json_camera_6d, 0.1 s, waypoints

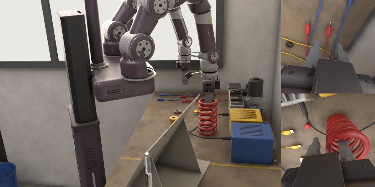R 296 49 1401, 7 93 35, -23 36 -90, 44. L 245 -67 1776, 6 94 35, 4 -35 94, 38. Base. Camera 1450, -7 -94 -35
{"right": {"position": [0.296, 0.049, 1.401], "rotation": [0.970, 0.016, -0.244, -0.233, 0.356, -0.905], "gripper": 0.044}, "left": {"position": [0.245, -0.067, 1.776], "rotation": [-0.997, 0.041, 0.063, 0.044, -0.352, 0.935], "gripper": 0.038}, "base": [0.000, 0.000, 0.000]}

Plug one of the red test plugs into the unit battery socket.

{"right": {"position": [0.296, 0.048, 1.401], "rotation": [0.970, 0.011, -0.242, -0.230, 0.355, -0.906], "gripper": 0.007}, "left": {"position": [0.245, -0.067, 1.777], "rotation": [-0.997, 0.036, 0.070, 0.053, -0.347, 0.936], "gripper": 0.038}, "base": [0.000, 0.000, 0.000]}
